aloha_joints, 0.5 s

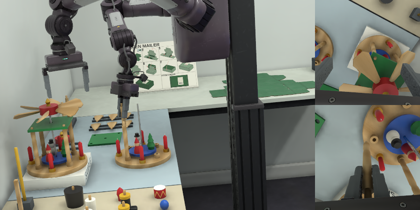R joints 92 15 -111 116 -63 -19 145, 359 27 155, 18 16 -97, -68 73 -1, 14. L joints 129 44 -130 98 -75 25 69, 505 271 320, 0 0 -100, 93 36 0, 110. Torso joints 783. Base. Camera 234 1754 649, -1 -96 -26, -100 3 -9
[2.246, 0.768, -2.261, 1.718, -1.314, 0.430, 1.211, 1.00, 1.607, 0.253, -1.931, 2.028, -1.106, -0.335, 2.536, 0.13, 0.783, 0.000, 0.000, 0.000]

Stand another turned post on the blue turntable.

[2.246, 0.768, -2.260, 1.718, -1.313, 0.430, 1.211, 1.00, 1.558, 0.200, -1.946, 1.988, -1.073, -0.377, 2.506, 0.00, 0.784, 0.000, 0.000, 0.000]
